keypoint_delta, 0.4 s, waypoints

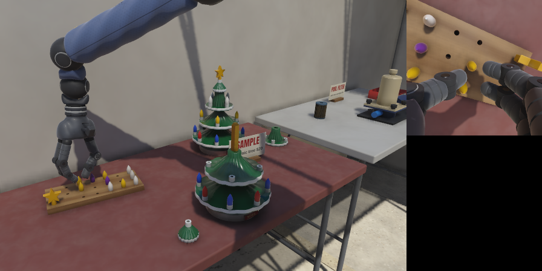R -379 455 832, -4 98 -19, -67 -16 -72, 19, tips 0 -21 177, 15 20 178, -15 20 178. Base. Camera 1268, 0 37 93, 100 0 0

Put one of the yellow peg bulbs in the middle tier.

R500528498495499497501500504t500501500i500499500m500500500
